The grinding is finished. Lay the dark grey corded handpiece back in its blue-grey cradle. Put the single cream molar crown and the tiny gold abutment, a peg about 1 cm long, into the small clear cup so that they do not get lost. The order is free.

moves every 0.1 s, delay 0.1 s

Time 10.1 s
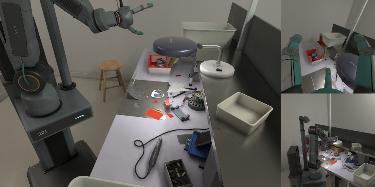C534 R499542485564507577571534438142t500418647i571541647m429541647e394495426

R499499499
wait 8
R500500498t500501500i499500500m501500500
R501504492498499501500t500512500i490494500m510494500
R502509484494497502500
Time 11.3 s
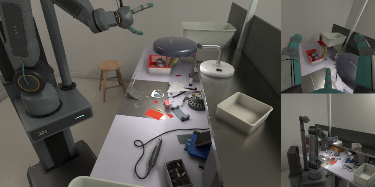C534 R499543485564507577571534438142t500419647i570540647m430540647e395495425

R503517471490494504500t500511499i491495499m509495499
R504524461486493505500t500507499i491495499m509495499
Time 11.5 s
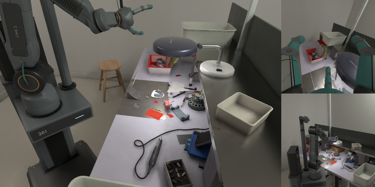C534 R500544483563509577571533438129t500428647i563536647m437536647e395495425

R505531453484492506500t500506500i490495500m510495500
R505533450483493506500t500505500i490494500m510494500
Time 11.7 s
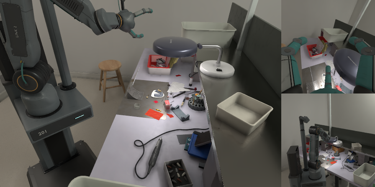C534 R500548477559517579573530439119t500432646i558534647m442534647e397495424

R506536449483493506500t500506500i489494500m511494500
R506536449483494505500t500507500i490494500m510494500
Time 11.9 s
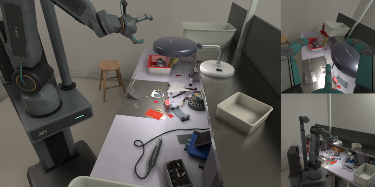C534 R502555467554529579575525439104t500437647i551529647m449529647e402496422

R506536449483494505500t500508500i490494500m510494500
R505536449483494504500t500508500i496497500m504497500
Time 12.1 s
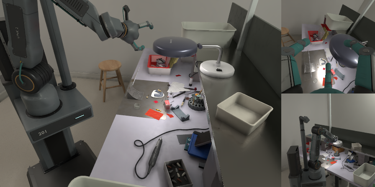C534 R502560461551536578577523440095t500440646i546527647m454527647e404497421

R505536449483495504500t500509500i496497500m504497500
R505537450483495504500t500509500i497498500m503498500
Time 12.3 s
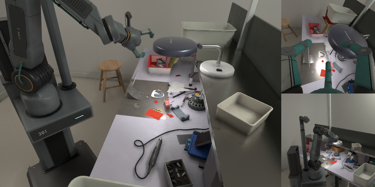C534 R503567452547545576578519441084t500445647i541524647m459524647e408498418

R505537450483496504500t500509500
R505537450483496504500t500505499i489494498m511494498
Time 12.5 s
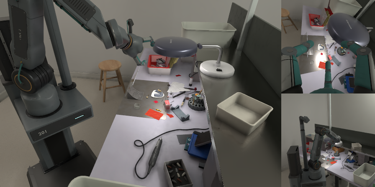C534 R505575441543555572580513442077t500452647i539522647m461522647e414500414

R505537451483496504500t500503500i499500500m501500500
R505537451483496504500
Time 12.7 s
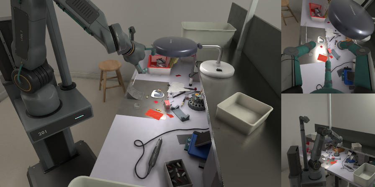C534 R506582432540563567581509442067t500456646i535520646m465520646e418502411

R505538452483496503500
R505539452483496503500
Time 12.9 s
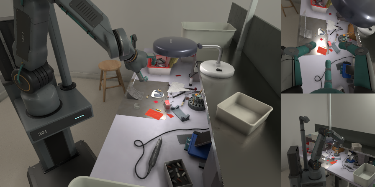C534 R507589424537570561583506444070t500456646i537521646m463521646e422504409

R505539452483496503500
R506539453483496503500
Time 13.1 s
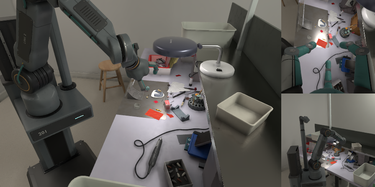C534 R507594418535575557584503445071t500456646i538522647m462522647e424505407

R506540454483496503500
R506541454483496503500
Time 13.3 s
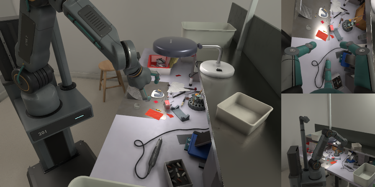C534 R509603407532582548585498448072t500456646i538522647m462522647e430509403

R506541454483496503500
R506541455483496503500
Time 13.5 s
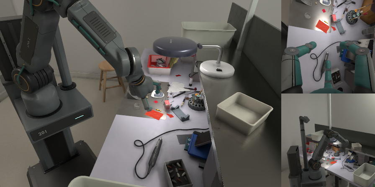C534 R510610399529587541587494450072t500456646i538522647m462522647e434512400

R506542456483496503500
R506544458483496503500
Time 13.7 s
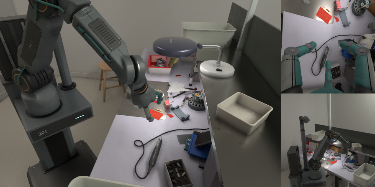C534 R511618391526591533588491453072t500456646i538522647m462522647e438515397

R506547461482496504500
R507549466482496503500
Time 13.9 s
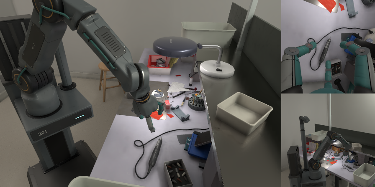C534 R512624386525593527589489456072t500456646i538522647m462522647e440517396

R508547475483496503500
R508543483485496502500
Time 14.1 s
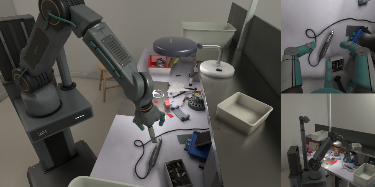C534 R514634378521597515591486460072t500456646i538522647m462522647e447524394

R506533491488497502500
R503523497492498501500
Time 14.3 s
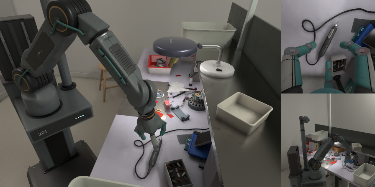C534 R515640375520598509592485463072t500456646i538522647m462522647e449526394

R501513500
R500507500498500500500
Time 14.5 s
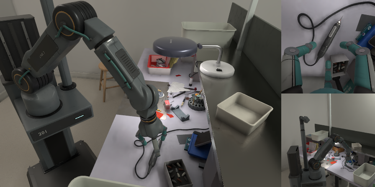C534 R516645374519598504592483465072t500456646i538522647m462522647e452528394

hold
R500501500499500500500
